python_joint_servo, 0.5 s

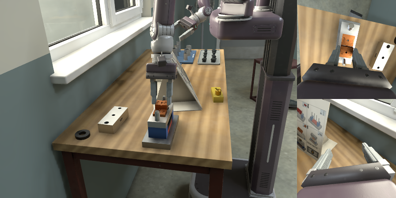R joints 51 35 44 117 -84 -65 144, 349 -223 201, 68 59 -44, 73 -62 30, 94. L joints 46 32 40 100 -100 10 -36, 279 476 115, -1 25 -97, 100 2 -1, 40. Torso joints 839. Base. Camera 103 1225 471, 26 -87 -41, -96 -26 -6
right.servo_j([0.883, 0.606, 0.771, 2.035, -1.466, -1.128, 2.506])
right.gripper.move(0.094)
left.servo_j([0.809, 0.557, 0.691, 1.746, -1.740, 0.183, -0.633])
left.gripper.move(0.040)
torso.move(0.839)
base.move(0.000, 0.000, 0.000)

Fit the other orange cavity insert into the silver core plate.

left.servo_j([0.810, 0.552, 0.716, 1.727, -1.755, 0.183, -0.619])
left.gripper.move(0.029)
